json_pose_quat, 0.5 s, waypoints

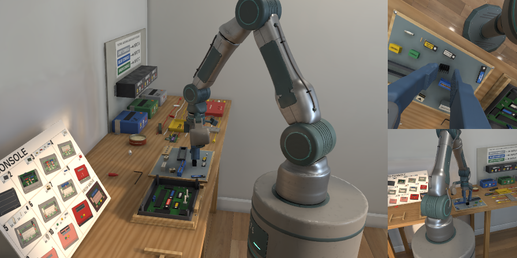R 281 -366 49, -1 1 -100, 15 99 1, 31. Base. Camera 591 947 660, -21 -91 -35, -98 21 4
{"arm": {"position": [0.281, -0.366, 0.049], "rotation": [0.008, -0.075, -0.997, -0.005], "gripper": 0.031}, "base": [0.000, 0.000, 0.000]}

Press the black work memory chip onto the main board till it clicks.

{"arm": {"position": [0.279, -0.372, 0.043], "rotation": [0.007, -0.074, -0.997, 0.001]}}
